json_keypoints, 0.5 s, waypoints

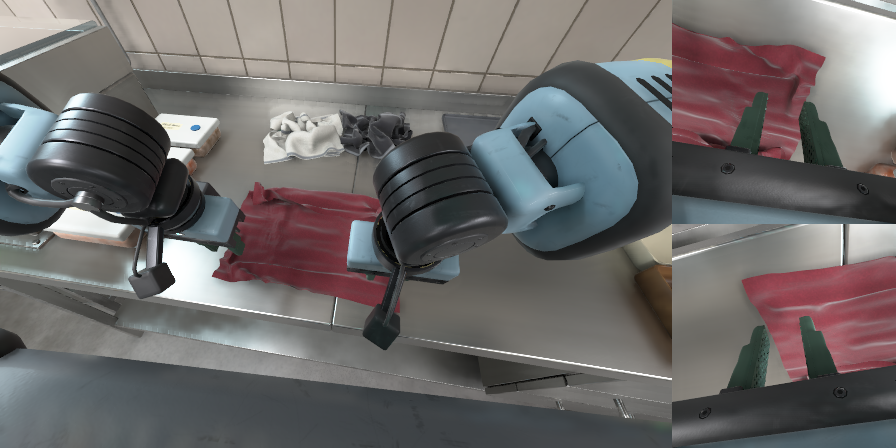R 365 -49 63, 21 0 -98, 5 100 1, 30. L 388 201 67, 22 -1 -98, 6 100 0, 31. Base. Head 6 53. Camera 198 7 394, 60 6 -79, 10 -100 0
{"right": {"points": [339.4, -48.5, 180.6, 363.7, -74.0, 63.1, 366.1, -24.0, 63.5]}, "left": {"points": [361.3, 202.9, 183.9, 389.5, 227.0, 66.9, 386.2, 175.8, 66.8]}, "base": [0.0, 0.0, 0.000], "head": [0.098, 0.918]}

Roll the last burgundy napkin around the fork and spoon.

{"right": {"points": [325.9, -50.6, 173.6, 335.2, -76.7, 53.8, 337.8, -23.7, 54.3]}, "left": {"points": [353.3, 203.6, 174.9, 366.6, 228.4, 55.4, 363.3, 177.2, 55.4]}, "head": [0.096, 0.918]}
